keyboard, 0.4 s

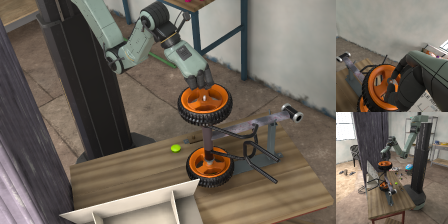R 6 840 1075, 14 98 10, 57 0 -82, 7, tips 22 37 128, 24 72 130, 8 54 77, -14 50 69. Base. Camera 1959, -8 66 75, 99 12 0

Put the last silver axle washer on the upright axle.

> a7 f19 s28 i1 e4 l1 x7
